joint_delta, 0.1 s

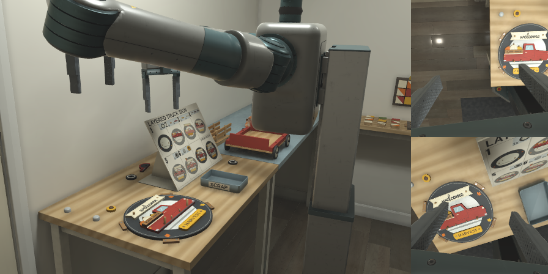R joints 93 28 -85 117 -82 92 -55, 493 -62 339, -4 4 -100, -58 -82 -1, 102. L joints 111 60 -84 117 111 -106 61, 485 330 479, 0 0 -100, 0 -100 0, 128. Torso joints 828. Base. Camera -116 1121 636, 33 -90 -29, -93 -36 2

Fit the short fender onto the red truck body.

R493606507494506507492500 L500500500500500500499500 B500500500
